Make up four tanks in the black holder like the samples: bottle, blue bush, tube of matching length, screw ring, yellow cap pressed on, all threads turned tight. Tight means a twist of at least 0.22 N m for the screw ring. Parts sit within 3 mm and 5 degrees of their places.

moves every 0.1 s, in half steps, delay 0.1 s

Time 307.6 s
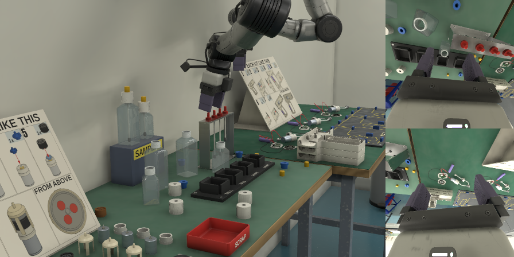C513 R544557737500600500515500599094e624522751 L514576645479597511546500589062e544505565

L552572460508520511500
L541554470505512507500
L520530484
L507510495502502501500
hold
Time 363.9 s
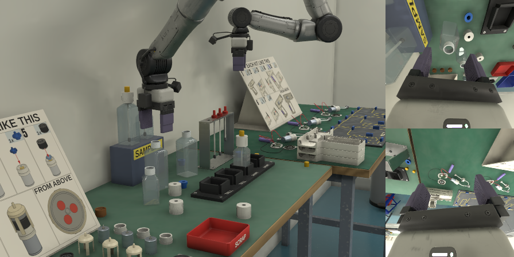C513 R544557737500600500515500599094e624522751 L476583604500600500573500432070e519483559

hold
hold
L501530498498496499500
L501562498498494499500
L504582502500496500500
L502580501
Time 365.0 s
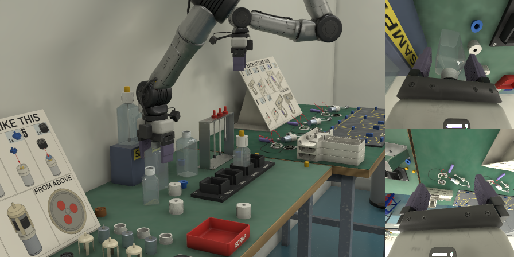C513 R544557737500600500515500599094e624522751 L476604604500600500575500434070e518496571

hold
L500500500500498500473
hold
L500500500500500500500
hold
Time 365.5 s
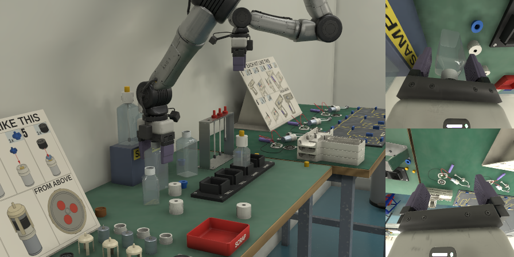C513 R544557737500600500515500599094e624522751 L476604604500600500576500435070e518496571

hold
hold
hold
hold
L503494499
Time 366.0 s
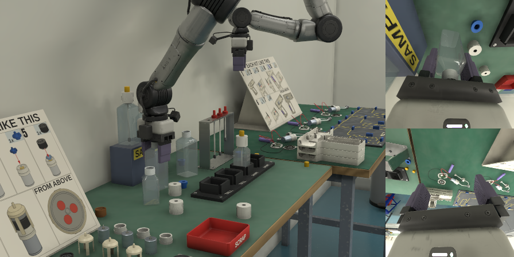C513 R544557737500600500515500599094e624522751 L476604604500600500575500434048e518496571

L511460497500496500494
L525426491500490500500e512448441
L566432475500486500500
L609462464501482498500
L636488461501480498500
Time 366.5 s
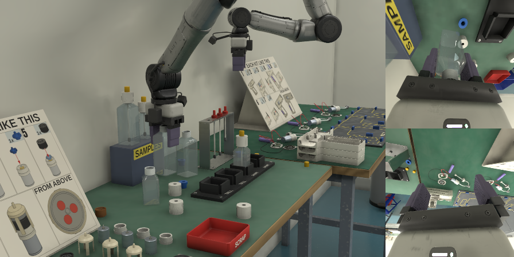C513 R544557737500600500515500599094e624522751 L486592601500600500580500440048e522487560

L634500460500480500500
L613504464500486500500
L591504472501490498500
L549502486
L516500495
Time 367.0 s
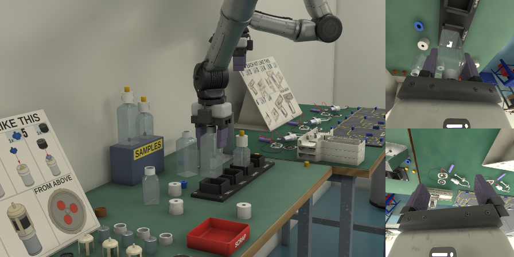C513 R544557737500600500515500599094e624522751 L516592591500600500588500452048e538481548

hold
L500500500
L500504500
L500522500
L500542500
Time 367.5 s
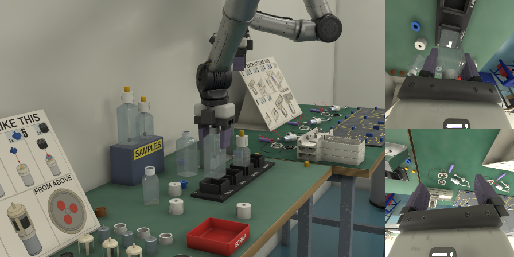C513 R544557737500600500515500599094e624522751 L516592591500600500588500452048e538480547

L501548503
L499540502
L500524500
L500508500
hold
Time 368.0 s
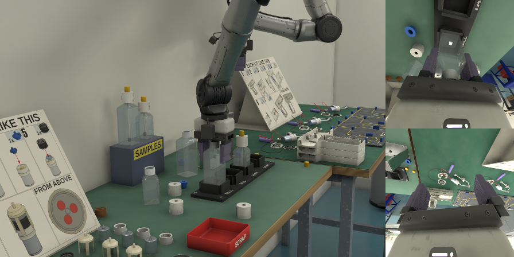C513 R544557737500600500515500599094e624522751 L516602591500600500588500452048e538487552

hold
L502500501
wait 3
L500500500501500498512
hold
L500500500500500500500
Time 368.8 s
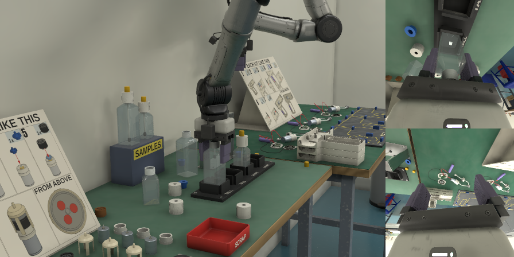C513 R544557737500600500515500599094e624522751 L516602591501600500588500452048e538487552

hold
L500500500
hold
L500488500
L500458500
